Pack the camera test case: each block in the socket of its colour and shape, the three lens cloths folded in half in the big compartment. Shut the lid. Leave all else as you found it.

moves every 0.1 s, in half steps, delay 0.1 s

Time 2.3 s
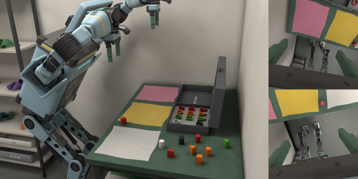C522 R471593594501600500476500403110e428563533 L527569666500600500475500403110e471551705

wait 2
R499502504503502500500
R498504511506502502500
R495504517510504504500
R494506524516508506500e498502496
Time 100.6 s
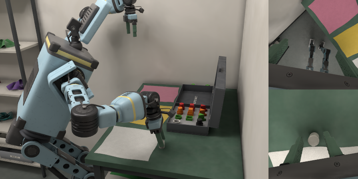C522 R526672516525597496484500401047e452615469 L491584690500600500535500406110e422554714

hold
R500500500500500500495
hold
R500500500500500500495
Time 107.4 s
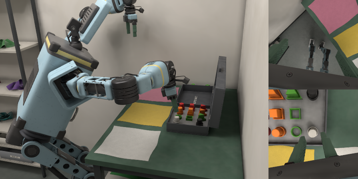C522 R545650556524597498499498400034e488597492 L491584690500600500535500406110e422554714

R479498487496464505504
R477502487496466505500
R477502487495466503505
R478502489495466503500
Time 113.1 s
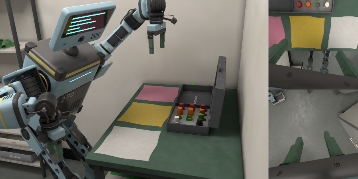C522 R421652468500600500575500433048e344606463 L525584583500600500451500413110e498554652

L512510513500496497495e509512514
L520518523500492494500e517520523
L528526532501488493491e520528531
L538534544499484492500
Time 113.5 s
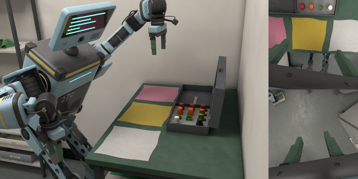C522 R421652468500600500574500433048e344607463 L528587587503600500455501411100e500556654

L547544555501480490493
L552548562501478487500e516534557
L557552566501476487493e522548557
L558552567501476487500e516548554
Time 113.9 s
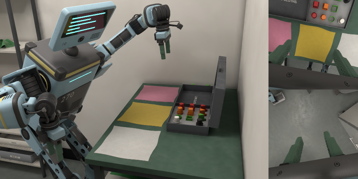C522 R421652468500600500574500433048e344606463 L540598601512599501472505404086e505566668

L558552567501476487494e506540553
L558552567500476484500e506542551
L557552569500476484493e506546548
L557552569501476487500
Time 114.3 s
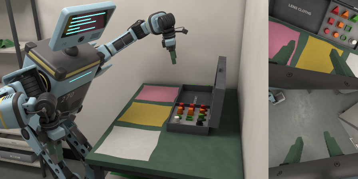C522 R421652468500600500574500433048e344606463 L551608614521598504488507401074e506573677

L557552569501476487493
L557550569502476486500
L557550569500476484494
L557552569499476486500
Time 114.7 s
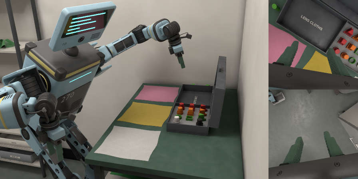C522 R421652468500600500574500433048e344607463 L564619629530595509507508401060e506582686

L557552569501476487493
L557552569502476486500
L557552569502476486493
L555552570500476484500
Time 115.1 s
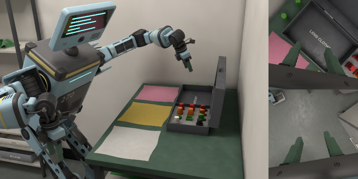C522 R421652468500600500574500433048e344607463 L578632646538591517528506404046e505591693

L554550569500476484495
L554550566501476487500
L554548563501480487497
L550546555501484490500
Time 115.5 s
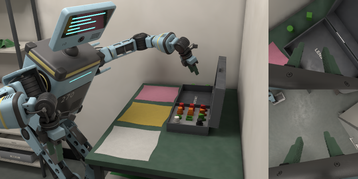C522 R421652468500600500574500433048e344607463 L589642658542588523543503410038e505595695

L547542549501488493500
L544538541500492494500e508508488
L541536536500494494500
L537532530
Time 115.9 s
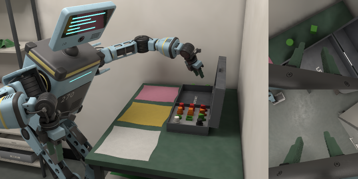C522 R421652468500600500574500433048e344606463 L599651669545585527551500414038e507599693

L534532528
L533528523500500500500
L530524521
L522518514
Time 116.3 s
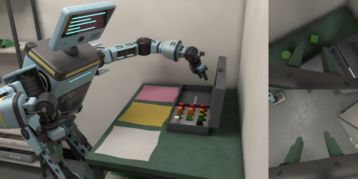C522 R421652468500600500574500433048e344606463 L606658675545585528552500414038e510602689

L513512509
L507506504
hold
hold
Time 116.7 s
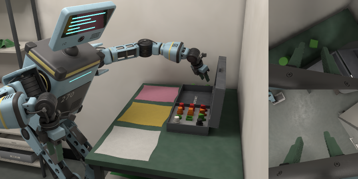C522 R421652468500600500574500433048e344606463 L609660677545585527552500414038e511604686

hold
L503504503500500500497
L507512504
L514522505
L519530506500502500500
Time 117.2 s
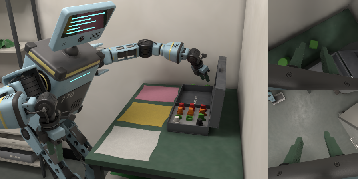C522 R421652468500600500574500433048e344606463 L610662677545585527552500414035e512604685

L517534505
L514534505
L509530502
L504526501
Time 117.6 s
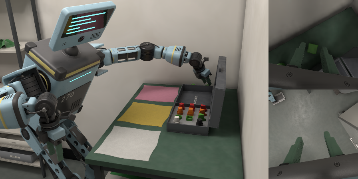C522 R421652468500600500574500433048e344606463 L614669678545585527551500414035e514609679

L503522500
L500516500
L500508500
hold
